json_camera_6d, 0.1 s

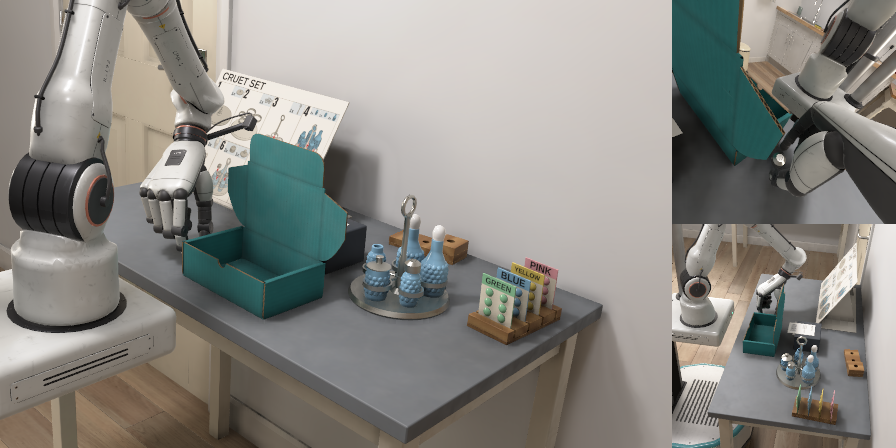R -262 39 1463, 13 95 28, -34 30 -89, 22, tips 21 36 177, 22 97 178, 9 62 105, -14 57 94, -30 55 85. Base. Camera 1388, 8 -94 -35
{"arm": {"position": [-0.262, 0.039, 1.463], "rotation": [0.931, -0.016, -0.365, -0.343, 0.303, -0.889], "gripper": 0.022, "thumb": [0.021, 0.036, 0.177], "index": [0.022, 0.097, 0.178], "middle": [0.009, 0.062, 0.105], "ring": [-0.014, 0.057, 0.094], "little": [-0.030, 0.055, 0.085]}, "base": [0.000, 0.000, 0.000]}

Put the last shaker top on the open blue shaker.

{"arm": {"position": [-0.263, 0.045, 1.466], "rotation": [0.931, -0.016, -0.364, -0.342, 0.307, -0.888], "gripper": 0.022, "thumb": [0.021, 0.036, 0.177], "index": [0.021, 0.097, 0.179], "middle": [0.009, 0.062, 0.105], "ring": [-0.014, 0.057, 0.094], "little": [-0.030, 0.056, 0.085]}, "base": [0.000, 0.000, 0.000]}
